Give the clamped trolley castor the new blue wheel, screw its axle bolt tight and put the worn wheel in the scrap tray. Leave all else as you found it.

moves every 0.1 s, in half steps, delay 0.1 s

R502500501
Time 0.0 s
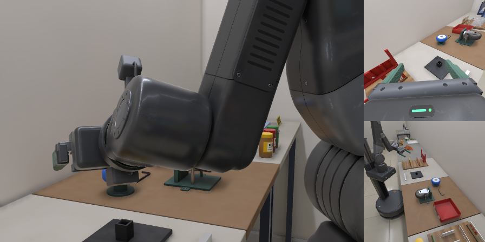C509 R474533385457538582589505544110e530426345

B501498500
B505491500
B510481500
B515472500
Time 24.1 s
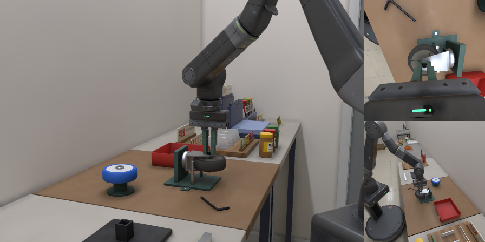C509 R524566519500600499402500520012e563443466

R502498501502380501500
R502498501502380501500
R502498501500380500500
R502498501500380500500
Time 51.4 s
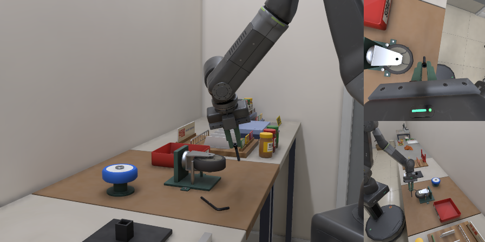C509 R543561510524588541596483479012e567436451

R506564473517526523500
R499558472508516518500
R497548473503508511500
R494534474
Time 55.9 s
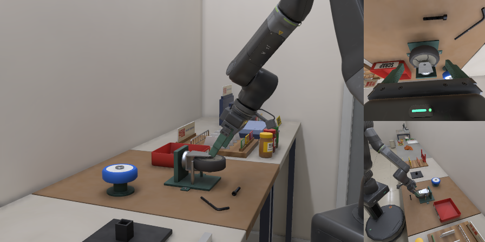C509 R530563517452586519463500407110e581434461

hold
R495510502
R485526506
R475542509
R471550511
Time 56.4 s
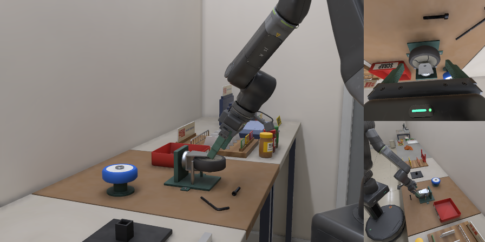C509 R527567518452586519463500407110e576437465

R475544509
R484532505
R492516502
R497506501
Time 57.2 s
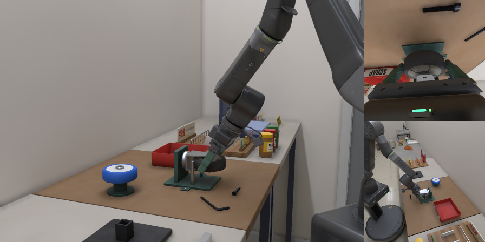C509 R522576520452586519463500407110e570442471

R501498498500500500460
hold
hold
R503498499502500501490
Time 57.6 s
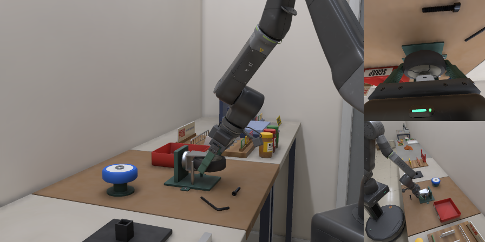C509 R522576520452586519463500407100e570442471

R503498499502500501490
R503498499500500500490
R501498498
hold
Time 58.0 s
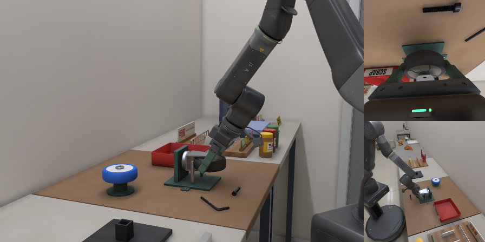C509 R522576520452586519463500407100e570442471

hold
hold
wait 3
R514498492
R528498486
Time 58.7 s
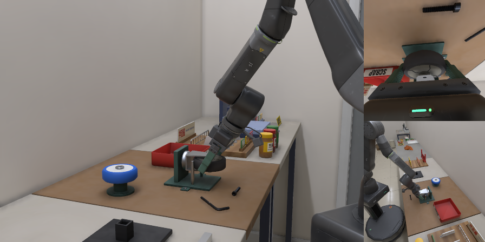C509 R523576520452586519463500407100e570442471

R546498480
R557498477
R564498476500502500500
R560496483
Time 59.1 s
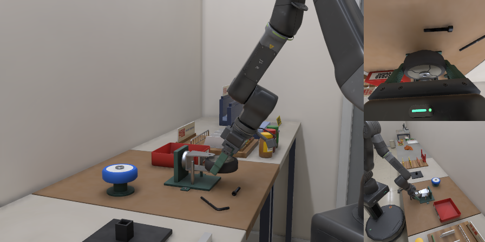C509 R534576515452586520462500407100e577439470

R551492503500504500500
R540486531500508500500
R527478567500516500500
R514472595500520500500
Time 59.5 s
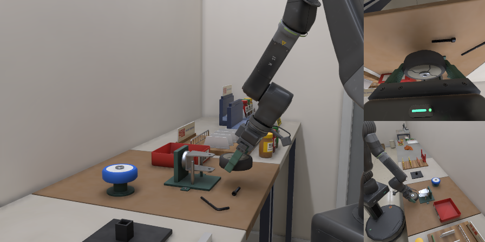C509 R542574522453586522456500410100e582438472

R500470607500524500500
R483472612500530500500
R463476608502532501500
R444480597502530501500
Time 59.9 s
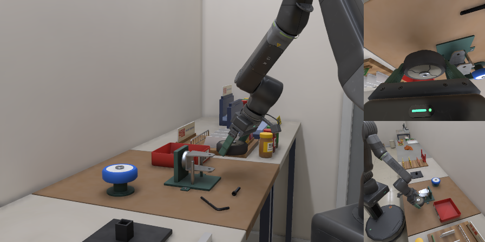C509 R539569545459586530439499421100e579441476

R426486583502530501500
R415492570502528501500
R409496564502526501500
R411500560502524501500
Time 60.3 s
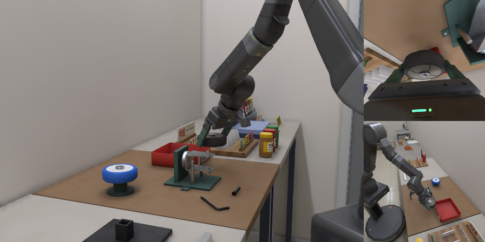C509 R522567562466586538424499435100e568449481

R428502551502518501500
R448504540502510501500
R470500525502506501500
R484500512
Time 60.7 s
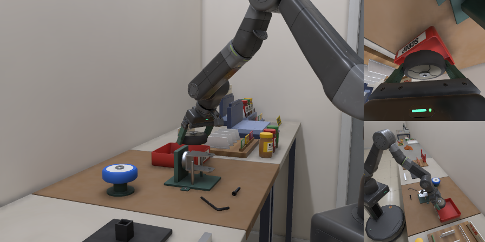C509 R511568571470586542418500443100e560457485

R493500505
R498500503
R499498502
hold
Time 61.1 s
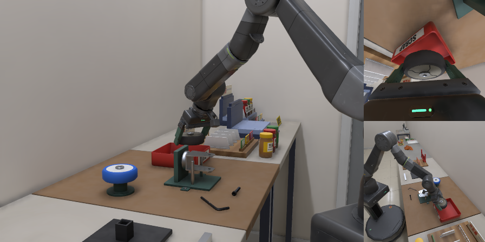C509 R509569572470586542418500443100e559458486

R501496498
hold
R500498500
R493502508
R485510519
R474530534
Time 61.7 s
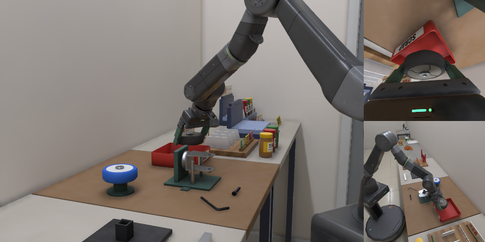C509 R508569574470586542418500443100e558460487

R467548543
R471560536
R481558522
R493544508
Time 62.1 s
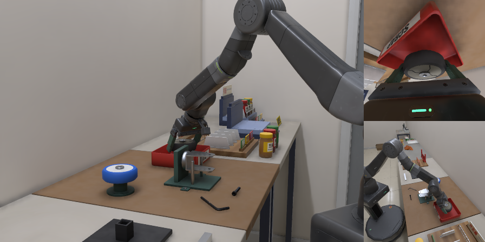C509 R501581582470586542418500443100e552473494

R500528500
R504514497
R503508499500500500510
hold
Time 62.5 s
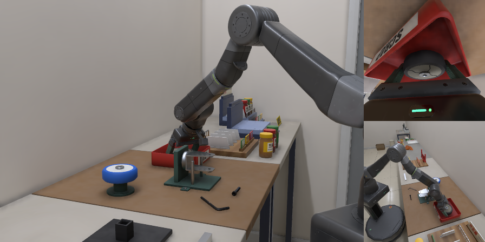C509 R501587582470586542418500443100e551476496

hold
hold
hold
hold
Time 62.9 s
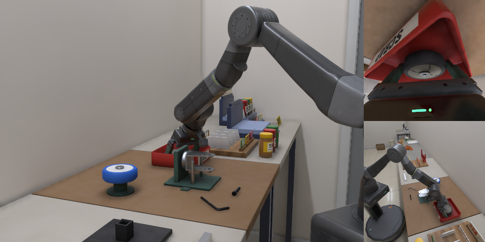C509 R501587583470586542418500443110e551476496

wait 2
R501484498
R501466498
R502444497
R500432491500498500500
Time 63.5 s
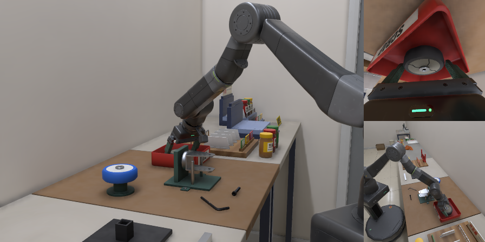C509 R501581582470586542418500443110e552472494

R491430475500494500500
R482438451500492500500
R471448424500488500500
R462458403500486500500
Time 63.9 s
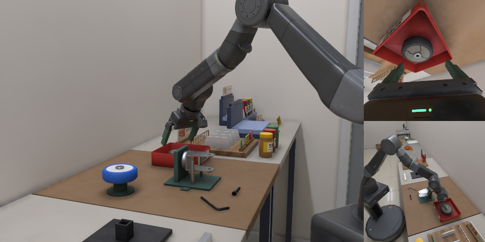C509 R497568573468586540422500438110e554462485

R458470394500482500500
R456478391498480499500
R457484389498480499500
R458488387500480500500
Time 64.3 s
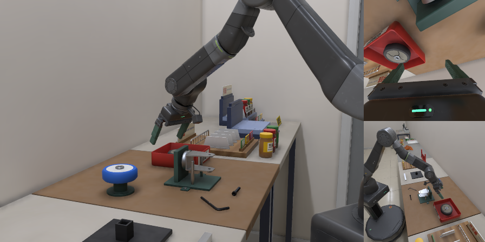C509 R487563549463586535431500428110e553453473

R459490388500478500500
R458488390498478499500
R456488391498480499500
R456492391498482499500
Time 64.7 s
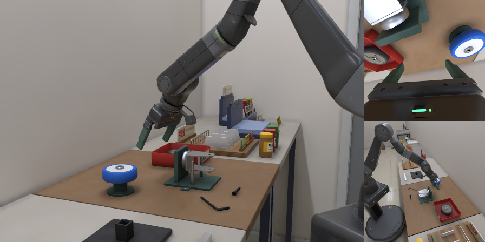C509 R479561528459586530442500419110e552449464

R455496392500482500500
R457500400500484500500
R463506422498490499500
R472508448499494502500
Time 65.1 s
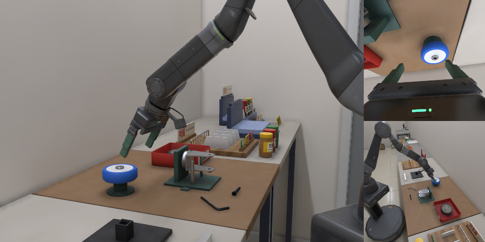C509 R470561506456587525452501412110e550447453

R483510472499496502500
R491508488
R496506495
R498504499
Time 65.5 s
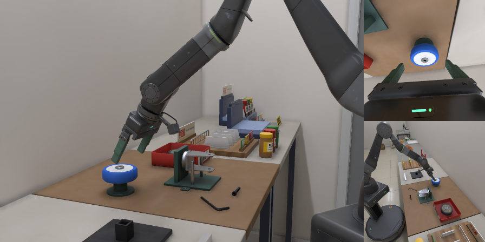C509 R466563501456587523454500411110e546448450

hold
hold
R501498498
hold
R503500499
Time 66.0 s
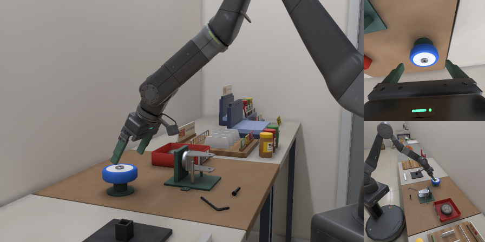C509 R465564501456587523454500411110e546448450

R499508502
R493520505
R482536511500498500500
R478548515
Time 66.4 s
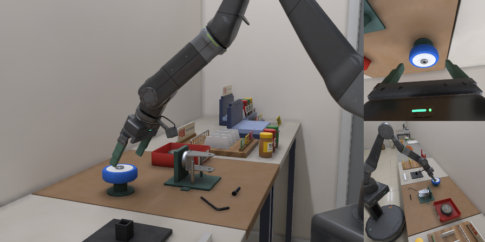C509 R464567502456587523454500411110e543452452

R478550515
R481542510
R487528507
R493518505
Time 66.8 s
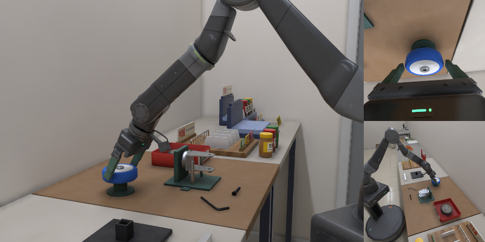C509 R459576505456587523454500411110e537458454

R496508503
R499502502
hold
R503500499
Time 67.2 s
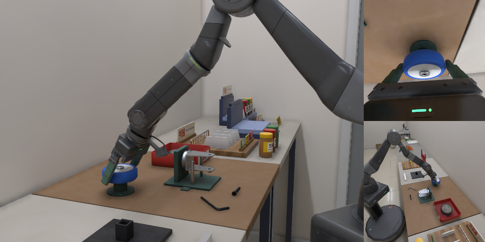C509 R457579505455587523454500411110e535461455

R503498499500500500460
R503498499500500500460
R503498499500500500460
hold
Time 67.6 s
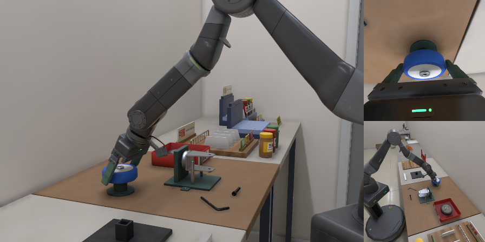C509 R457579505456587523454500411100e535461455

R503498499500500500460
R503498499500500500490
R503498499500500500490
R503498499500500500490
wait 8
R503484499
R503466499
R503434499
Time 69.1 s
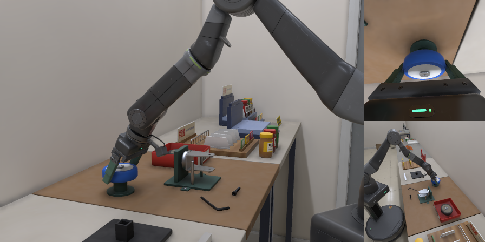C509 R458577505456587523455500411100e536459455

R505414498
R512414500
R523430499
R554448502500498500500
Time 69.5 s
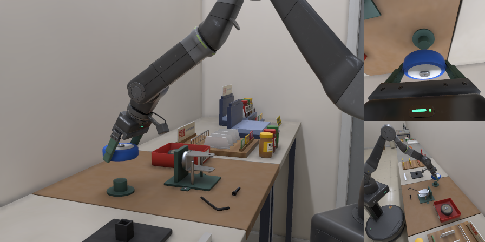C509 R459562505456587523455500411100e542452452

R585460504
R606472502500498500500
R615482503500496500500
R620492503
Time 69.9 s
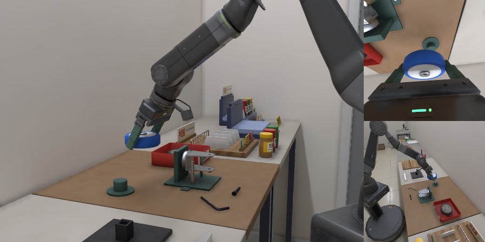C509 R480554506455587522457500410100e559440451

R620496503500498500500
R620496503500498500500
R620496503500496500500
R619498504
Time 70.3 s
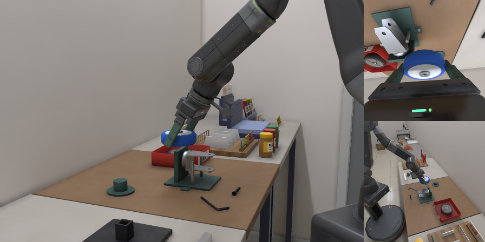C509 R503554507454586521458500409100e570434450

R619500504501498498500
R619504504501498498500
R620508503500498500500
R617518503500498500500
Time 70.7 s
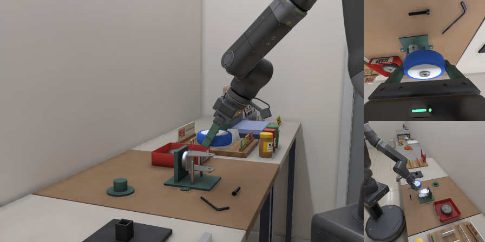C509 R531555508454586520460500408100e587428450

R608528503500496500500
R580542504
R549554502
R516564504
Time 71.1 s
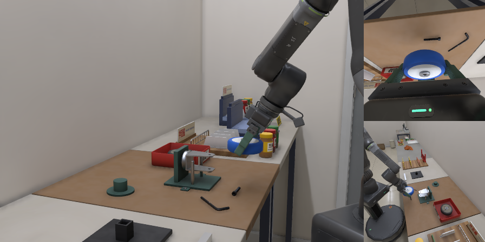C509 R548564509453586519462500408100e590430457

R489566508
R467552514498498499500
R456532517
R460514514500498500500
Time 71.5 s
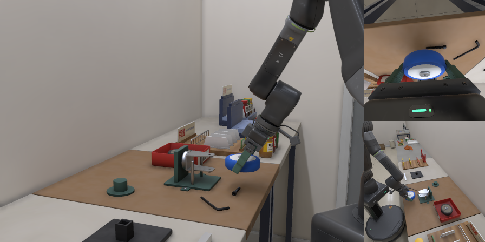C509 R543575512454587518462499407100e582436469

R472502509
R484496505
R493498501
R497498501
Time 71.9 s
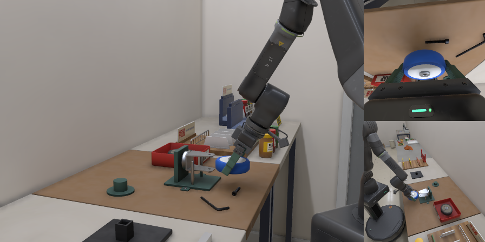C509 R538576514453587518463500407100e579438470

hold
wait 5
R502498497
hold
hold
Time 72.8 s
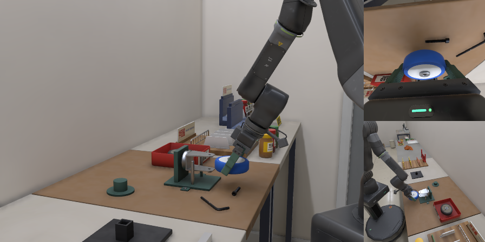C509 R538576514453587518463500407100e579438470

hold
R498498499
R495496502502500501500
R491496504
R491496504
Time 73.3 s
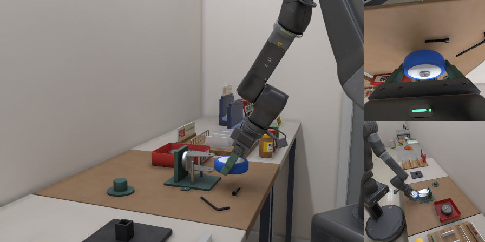C509 R537576514453586519463500407100e578438470

R492498502
R492498502
R492498502
R492498502
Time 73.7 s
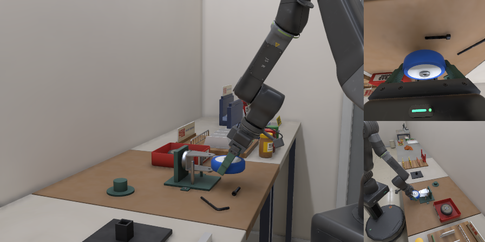C509 R535576515453586519463500407100e577439470

R491496504
R489496503
R490498501
R492498502
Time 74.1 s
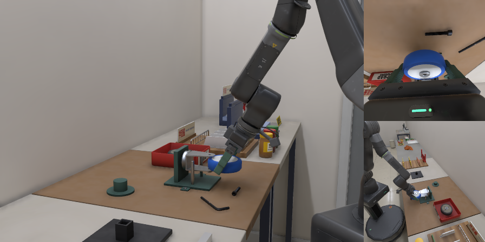C509 R532576516453586519463500407100e575439470

R492498502
R492498502
R492498502
R492496502
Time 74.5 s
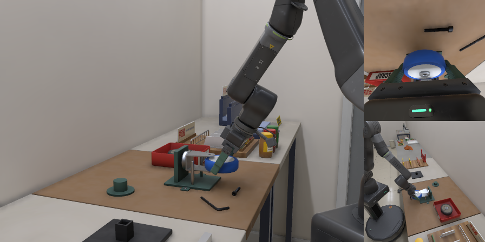C509 R530576517453586519463500407100e574440470

R492496502
R492496502
R490498501
R490498501
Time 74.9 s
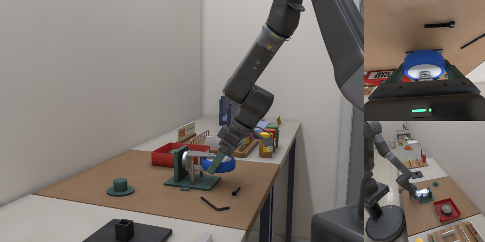C509 R528576518453586519463500407100e573440470

R491496504
R491496504
R492498502
R492498502
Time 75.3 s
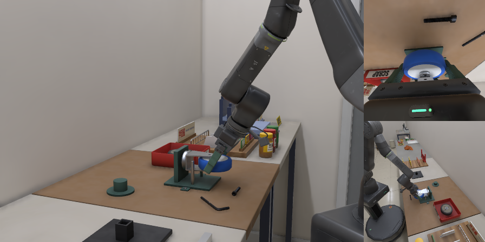C509 R526576519453586519463500407100e572441470

R492498502
R492498502
R492498502
R491498504
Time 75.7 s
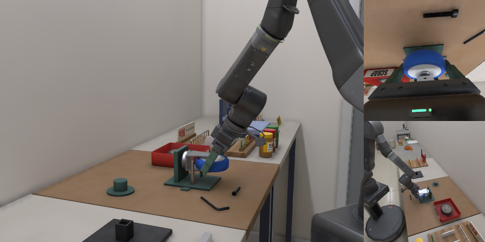C509 R524576519453586519463500407100e570441470

R492498502
hold
hold
hold
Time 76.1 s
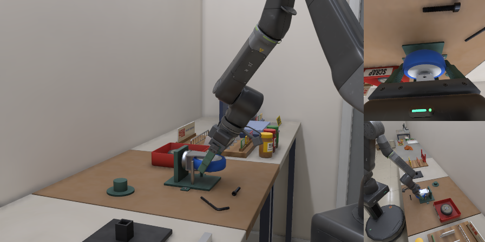C509 R522576520453586519463500407100e570442470

R503498499500500500511
hold
hold
hold
hold
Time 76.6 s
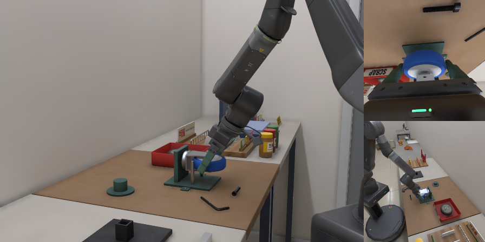C509 R522576520453586519463500407110e570442470

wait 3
R507486495
R516472493
R525458489
R527454488
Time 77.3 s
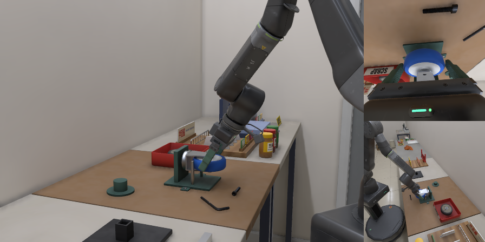C509 R524572519453586519463500407110e574438467

R525458489504494493500
R522468489507486483500
R523470483511476472500
R528466474517468461500
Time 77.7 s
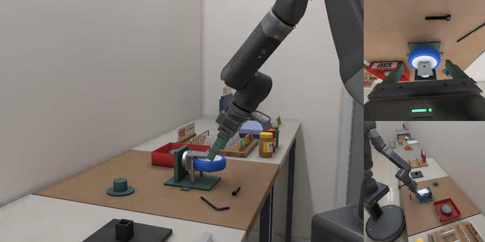C509 R529564517459589519470506405110e578434459

R527472464520462452500
R524482456523456446460
R520494456524454445460
R516502459525454443460
